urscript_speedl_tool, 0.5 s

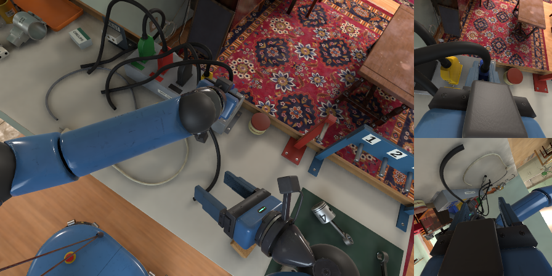R 78 449 101, -59 51 63, -81 -34 -48, 68. L 122 494 365, 43 59 68, 85 1 -53, 22. Camera 1485, 12 90 41, 99 -13 0

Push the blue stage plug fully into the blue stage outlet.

speedl(in_tool([0.001, 0.010, -0.002, 0.01, 0.00, -0.01]), a=5) # right
rq_move(70) # right
speedl(in_tool([-0.036, 0.000, 0.032, 0.00, -0.05, 0.00]), a=5) # left
rq_move(232) # left
